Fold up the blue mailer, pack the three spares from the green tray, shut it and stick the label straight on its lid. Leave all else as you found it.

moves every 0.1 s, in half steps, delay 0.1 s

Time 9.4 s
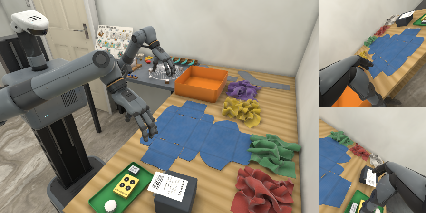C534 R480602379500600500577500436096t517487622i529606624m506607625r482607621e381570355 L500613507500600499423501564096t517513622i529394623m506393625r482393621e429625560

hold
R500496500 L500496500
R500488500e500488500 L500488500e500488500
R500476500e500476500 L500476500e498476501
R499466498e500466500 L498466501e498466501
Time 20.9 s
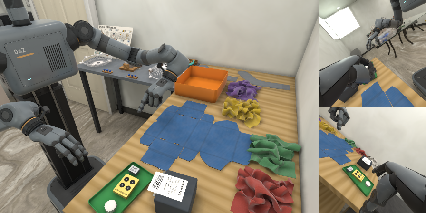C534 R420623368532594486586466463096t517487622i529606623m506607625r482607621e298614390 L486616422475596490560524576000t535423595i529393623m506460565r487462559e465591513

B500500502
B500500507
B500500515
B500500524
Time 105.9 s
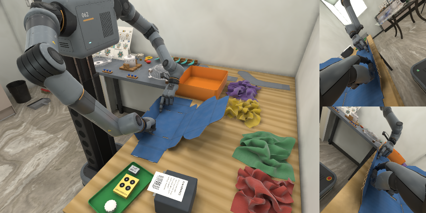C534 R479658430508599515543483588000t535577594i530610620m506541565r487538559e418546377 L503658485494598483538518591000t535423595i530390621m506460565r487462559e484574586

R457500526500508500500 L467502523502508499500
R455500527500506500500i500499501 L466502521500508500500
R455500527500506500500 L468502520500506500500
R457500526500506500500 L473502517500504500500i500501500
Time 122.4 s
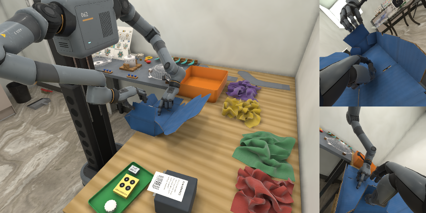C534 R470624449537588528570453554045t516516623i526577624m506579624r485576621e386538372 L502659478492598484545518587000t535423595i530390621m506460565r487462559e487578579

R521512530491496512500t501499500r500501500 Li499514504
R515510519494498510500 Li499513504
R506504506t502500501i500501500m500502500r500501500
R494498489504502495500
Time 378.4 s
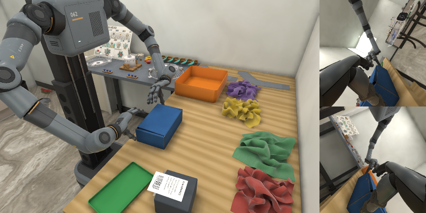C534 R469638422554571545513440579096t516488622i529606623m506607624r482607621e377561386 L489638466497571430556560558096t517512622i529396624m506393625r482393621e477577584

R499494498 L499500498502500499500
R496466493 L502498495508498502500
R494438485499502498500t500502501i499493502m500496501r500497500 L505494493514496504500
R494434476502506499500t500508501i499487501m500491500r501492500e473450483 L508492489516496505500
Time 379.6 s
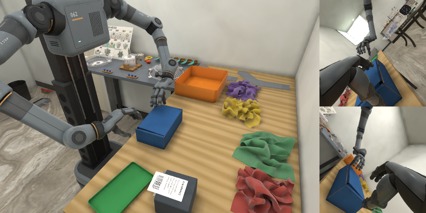C534 R469622403568567530540432562056t517505624i526576625m506579625r484580621e363550384 L492636462493589455547542578096t517513622i529396624m506393625r482393621e491565578

R503498451511536499500t500512500i500496500m500495500r500495500 L508494489518494504500
R502498453511536499500t500512500m500497500r500496500 L507494487516496505500
R504498452510536501500t501500500i500498500r500498500 L507494487516498505500
R504496452510536501500t501507499i500495499m500496499 L506498490514498504500
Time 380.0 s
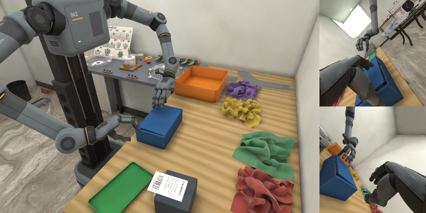C534 R469621392574565516554427543036t517518624i526570625m506571625r485572621e357551386 L494635460491594468543533584096t517513622i529396624m506393625r482393621e497558572

R503496451509536500500t500502500i500500499m500499500e478506510 L505504493512496505500
R504498452509536500500t500505500i500501500 L503510496508498502500
R505496454511536499500t500505500i500499500m500499500 L503512496505498502500
R504496452511536499500t501514497i499493499m500496499 L502514499
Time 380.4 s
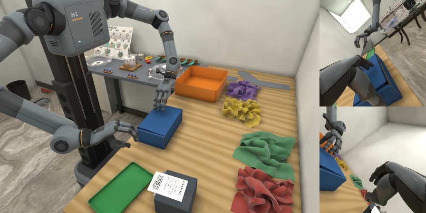C534 R470621380576564501563425521031t517521623i526569624m506570624r485570621e352553388 L494637459490596476541527587096t517513622i529396624m506393625r482393621e500554567

R505496451510536501500t500502500i500499500m500499500 L500514500
R505498451510536501500t499498500i500503500m500502500 L500514500
R505496451509536500500e481542531 L500510500
R504498450509536500500e484548534 L500508500
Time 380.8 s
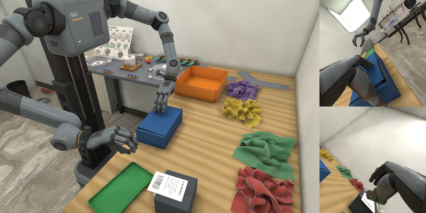C534 R471620369575565486565424497026t517526623i525568624m506569624r485570621e347559393 L495639458489597476540526588096t517513622i529396624m506393625r482393621e500555565

R505502451510534501500 L500508500
R508514461507528501500 L500510500503500501500i500498499
R515528469504520500500 L500510500
R522550474503512501500 L500510500
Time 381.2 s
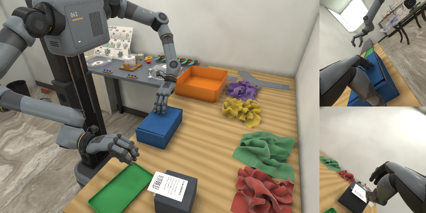C534 R473622360570566474563425478029t517524623i526569624m506570624r485570621e346569399 L494641458489597477540526588096t517513622i529396624m506393625r482393621e500557565

R526566481 L500508500i500496499
R529574486 L502508499
R526568490500502500500 L500510500
R518542495 L500508500i500499500
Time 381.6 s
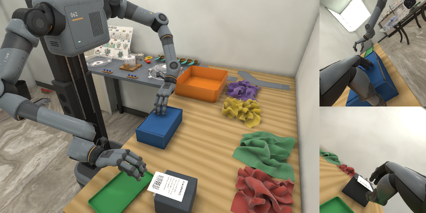C534 R479636356569567472562426475030t517524623i526569624m506570624r485570621e355578402 L494642458489597476540526588096t517513622i529393623m506392624r482393621e500557564

L502506499502500499500i500501500
R499502498
Lm500503501
hold
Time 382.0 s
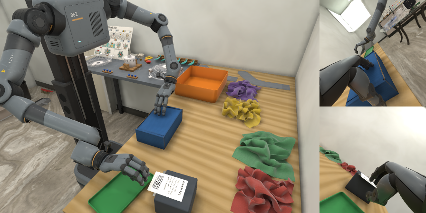C534 R480639355569567472562426474030t517524623i526569624m506570624r485570621e360580402 L495642458489596476541527587096t517513622i529396624m506391624r482393621e499558565

R502500499 Li500497499
hold
Li500496499m500503501
hold
Li500499500
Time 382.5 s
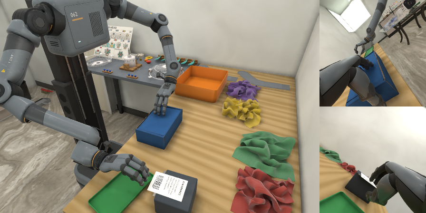C534 R480639355569567472562426474030t517524623i526569624m506570624r485570621e360580402 L495642458489596476541527587096t517513622i529394623m506392624r482393621e499558564

Li500501500
Lm500504501
hold
hold
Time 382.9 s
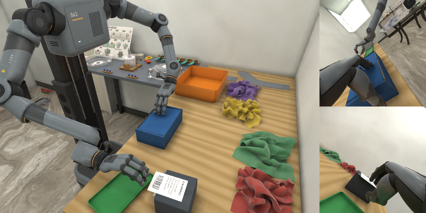C534 R480639355569567472562426474030t517524623i526569624m506570624r485570621e360580402 L494642458489596476541527587096t517513622i529396624m506392624r482393621e499558565

Li500497499
Li500496499m500504501
hold
hold
hold
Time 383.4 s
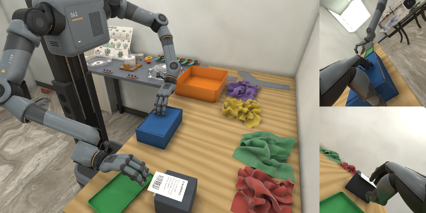C534 R480639355569567472562426474030t517524623i526569624m506570624r485570621e360580402 L494642458489596476541527587096t517513622i529394623m506392624r482393621e499558564

Li500501500
hold
Lm500505502
hold
hold
hold
Lm500505501
hold
hold
hold
Lm500505501
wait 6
Lm500506500
hold
hold
L501506502m500506501
hold
Lm500506502
hold
hold
hold
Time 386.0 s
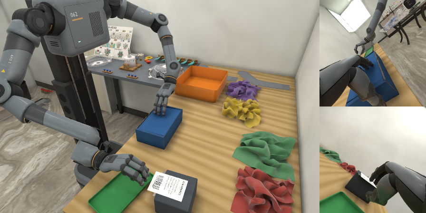C534 R480639355569567472562426474030t517524623i526569624m506570624r485570621e360580402 L494642458489596476541527587096t517513622i529394623m506393624r482393621e499558564

hold
hold
Lm500506502
hold
hold
hold
hold
hold
hold
Lm500506501
hold
hold
hold
hold
hold
hold
Lm500506501
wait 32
Lm500506500
R504502498 L501504502
R513502495 L501484502
R526500490 L504458503m500506501
R532500487 L513442511511500494500m500499500
